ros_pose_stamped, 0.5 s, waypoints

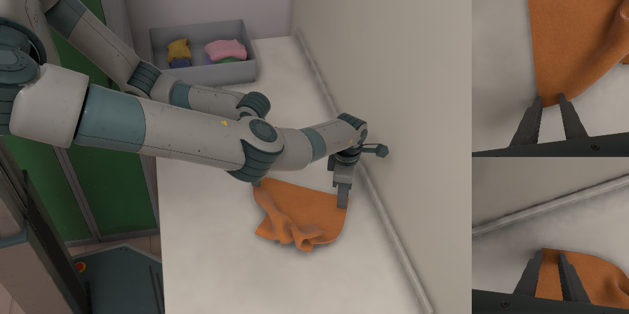R 763 -200 19, 8 -6 -99, -57 -82 0, 30. L 564 -53 21, 6 -4 -100, -57 -82 0, 31. Base. Camera 258 -855 1029, 20 65 -73, 95 -30 -1
right_pose: {position: {x: 0.7632, y: -0.2003, z: 0.0188}, orientation: {x: 0.952, y: -0.301, z: 0.048, w: 0.014}}
right_gripper: {position: 0.0300}
left_pose: {position: {x: 0.5638, y: -0.0535, z: 0.0207}, orientation: {x: 0.953, y: -0.300, z: 0.032, w: 0.010}}
left_gripper: {position: 0.0308}
base: {forward: 0.0000, left: 0.0000, turn_left: 0.000}

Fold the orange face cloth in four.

right_pose: {position: {x: 0.7636, y: -0.2005, z: 0.0162}, orientation: {x: 0.952, y: -0.301, z: 0.049, w: 0.015}}
left_pose: {position: {x: 0.5644, y: -0.0532, z: 0.0170}, orientation: {x: 0.953, y: -0.300, z: 0.033, w: 0.010}}
base: {forward: 0.0000, left: -0.0001, turn_left: 0.000}
